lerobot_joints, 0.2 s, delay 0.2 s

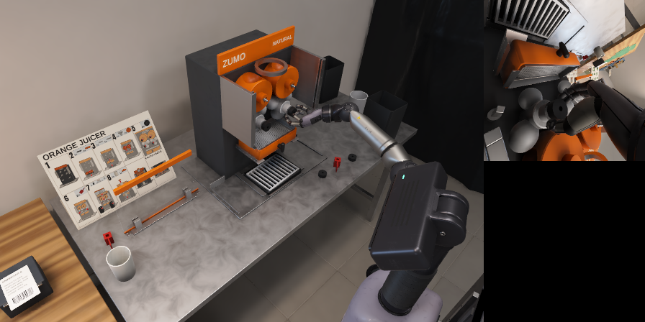R joints 121 72 66 54 154 51 6, 618 -492 1020, 99 -17 0, 15 89 -44, 45, tips 13 11 104, 20 68 105, 5 68 105, -9 34 53. Torso joints 605. Base. Camera 80 476 1775, 47 -57 -68, -78 -63 0
{"j1.pos": 121.0, "j2.pos": 72.3, "j3.pos": 65.9, "j4.pos": 54.3, "j5.pos": 154.4, "j6.pos": 50.7, "j7.pos": 6.1, "grip.pos": 55, "thumb_x.pos": 12.7, "thumb_y.pos": 11.0, "thumb_z.pos": 104.3, "index_x.pos": 20.1, "index_y.pos": 68.5, "index_z.pos": 105.5, "middle_x.pos": 4.8, "middle_y.pos": 67.9, "middle_z.pos": 105.4, "ring_x.pos": -8.8, "ring_y.pos": 34.4, "ring_z.pos": 53.3, "t1.pos": 605.1, "forward.pos": 0.0, "left.pos": 0.0, "turn_left.pos": 0.0}

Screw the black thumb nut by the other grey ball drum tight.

{"j1.pos": 135.6, "j2.pos": 70.1, "j3.pos": 53.9, "j4.pos": 67.1, "j5.pos": 109.7, "j6.pos": 48.6, "j7.pos": 8.3, "grip.pos": 54, "thumb_x.pos": 13.0, "thumb_y.pos": 11.5, "thumb_z.pos": 104.4, "index_x.pos": 20.0, "index_y.pos": 67.7, "index_z.pos": 105.6, "middle_x.pos": 4.7, "middle_y.pos": 67.9, "middle_z.pos": 105.4, "ring_x.pos": -8.8, "ring_y.pos": 33.8, "ring_z.pos": 55.6, "t1.pos": 605.3, "forward.pos": 0.2, "left.pos": 0.1, "turn_left.pos": 0.0}
